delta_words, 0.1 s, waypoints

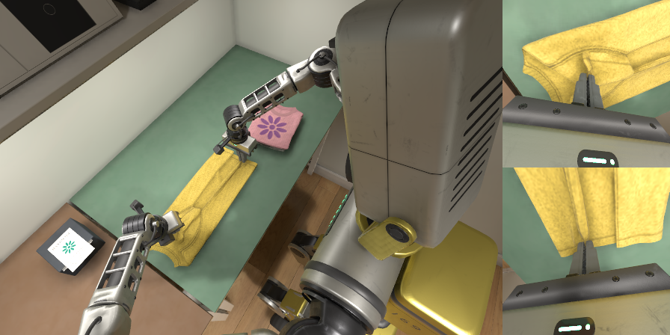R -46 789 508, 7 100 -5, -83 9 55, 2. L -254 776 239, 8 96 28, 85 -21 48, 2. Base. Camera 1595, -2 86 51, 100 2 0

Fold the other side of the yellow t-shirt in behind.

R up 1 tipaway 0 close 2 L left 3 down 1 away 3 tipnear 2 cw 1 close 2 B500500500
